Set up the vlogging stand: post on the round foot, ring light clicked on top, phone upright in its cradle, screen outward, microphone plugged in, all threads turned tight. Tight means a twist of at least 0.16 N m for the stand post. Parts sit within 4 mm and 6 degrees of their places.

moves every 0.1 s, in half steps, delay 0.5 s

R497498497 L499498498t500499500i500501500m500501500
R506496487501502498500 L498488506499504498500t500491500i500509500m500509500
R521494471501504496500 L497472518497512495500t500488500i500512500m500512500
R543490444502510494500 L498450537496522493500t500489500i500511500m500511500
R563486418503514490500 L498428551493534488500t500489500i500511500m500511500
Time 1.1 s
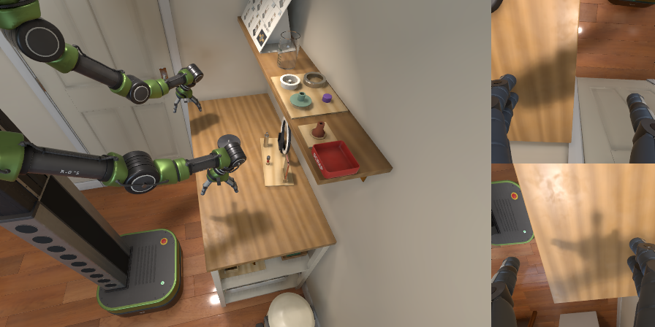C550 R476733403500600500599500516126t500425646i512574647m488574647e422650364 L422733546500600500401500484126t500575645i512426647m488426647e384658484

R575482397503516488500 L500410566492544485500t500489500i500511500m500511500
R579478381502516486500 L498396574492550483500t500489500i500511500m500511500
R579472375502518486500 L497390578495552482500t500489500i500511500m500511500
R578470372502518484500 L496388580495554480500t500489500i500511500m500511500
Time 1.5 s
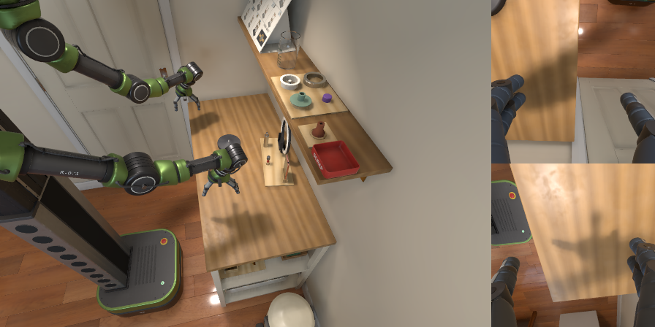C550 R480732399502600500599498513126t500425646i512574647m488574647e423650362 L422729549502600498400502490109t500564646i512438647m488438647e384657485

R574470371501518484500 L495394576497552482500t500489500i500511500m500511500
R574470371501518482500 L494402567498550485500t500495500i500504500m500504500
R570470377502518480500 L494420552499540487500t500482497i500514498m500514498
R566470384504516478500 L496440536501530490500t500496499i500503499m500503499
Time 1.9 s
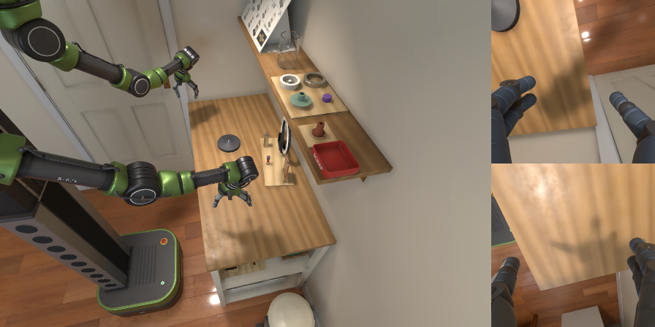C550 R495729379509600502600491503126t500425646i512574647m488574647e427651352 L422712562511599491403512519082t500550646i512451647m488451647e384653492

R553476403503514482500 L496462520500518494500t500484497i500513498m500513498
R537482427502510486500 L498480506501508496500t500506501i500496501m500496501
R521488456500506492500
hold
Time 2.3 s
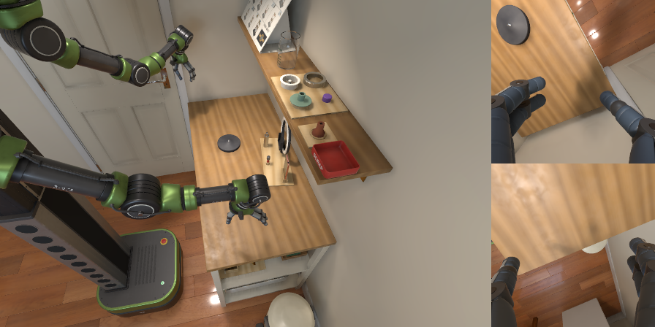C550 R509723357520598501598480491126t500425646i512574647m488574647e430651341 L422694575517597484415523548059t500538645i512462647m488462647e383645501

hold
R499498498 Lt500502500
hold
L497498497
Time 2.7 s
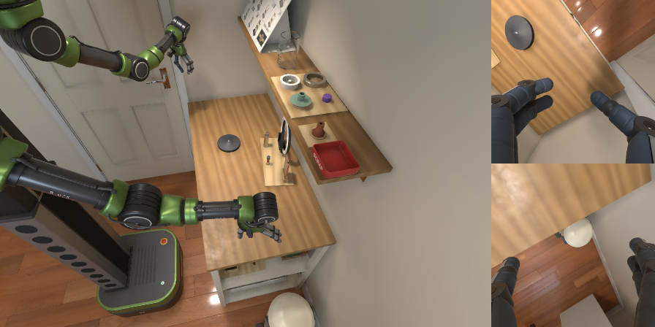C550 R517720343529596501595472484126t500425646i512574647m488574647e432650335 L422689578519597483420525554049t500532645i512467646m488467646e383643503

hold
hold
hold
R495496496 L495496495
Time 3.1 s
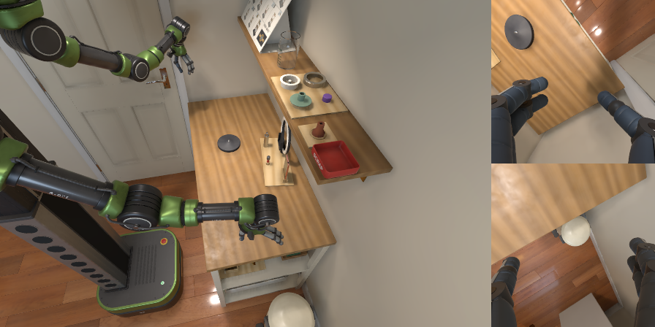C550 R518720342530596501594471484126t500425646i512574647m488574647e432650334 L422690578519597483420525554060t500539645i512462647m488462647e383644503

L495494495
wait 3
B500500499
B504504491
B511511474
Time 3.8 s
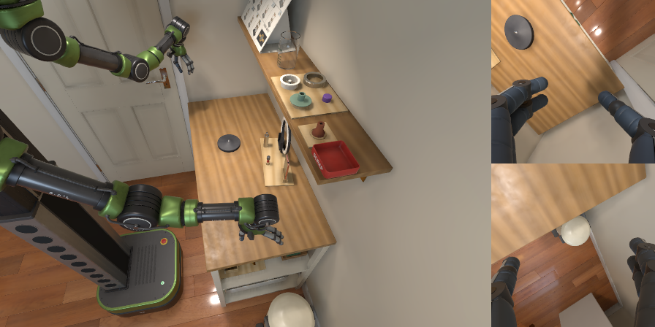C550 R518719342530595501594471484126t500425646i512574647m488574647e432650334 L421690578519597483420525554060t500539645i512462647m488462647e382644503

B519519456
B524523446
B526524445
B522521452
B515514467
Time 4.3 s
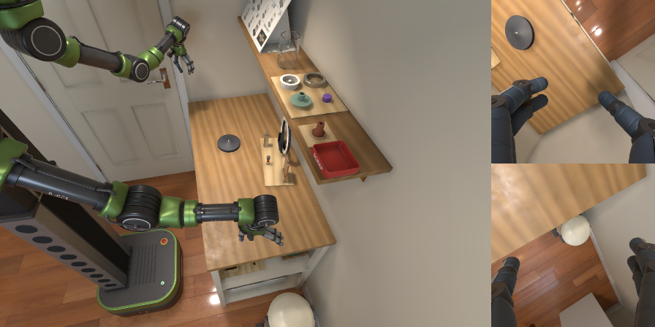C550 R517719339530595500594471482126t500425646i512574647m488574647e432650333 L425689577519597483421525556060t500539645i512462647m488462647e388644503

R487494493500500498500 B506505485
hold
hold
hold
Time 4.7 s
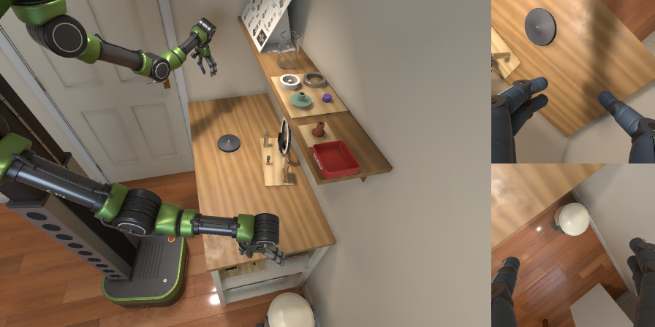C550 R518719324529596496591471469126t500425646i512574647m488574647e432649330 L460690573516597481429525566060t500539645i512462647m488462647e410644505

hold
hold
hold
hold
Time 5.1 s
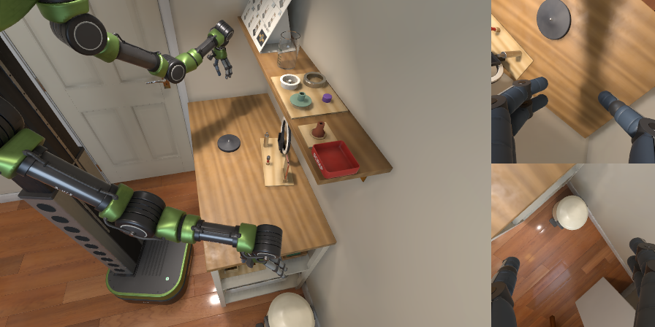C550 R517719317529595494589471464126t500425646i512574647m488574647e430651328 L474689569515597480433525570060t500539645i512462647m488462647e419645504

R492498496
hold
hold
hold
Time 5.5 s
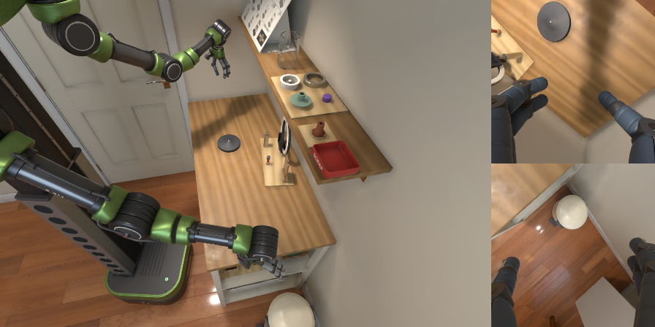C550 R517719317530595494588470464126t500425646i512574647m488574647e431650328 L474689569515597480433525570060t500539645i512462647m488462647e420644504

R500500500
R500504500 L500504498
R498512500e504510500 L498512498e502512500
R496524498e504522500 L496522496e502524500
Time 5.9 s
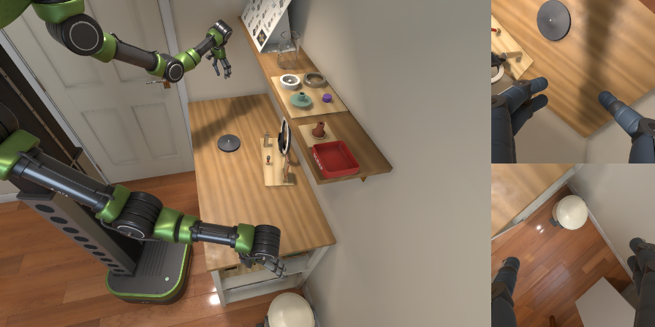C550 R517719317529595494589471464126t500425646i512574647m488574647e431650328 L474689569515597480433525570060t500539645i512462647m488462647e420644504

R494534498e504536500 L496532498e504536500
R496544498e504540498 L496540498e504542500
R496554498e506544498 L498552498e504546500
R498560498e506544498 L498558498e502548500
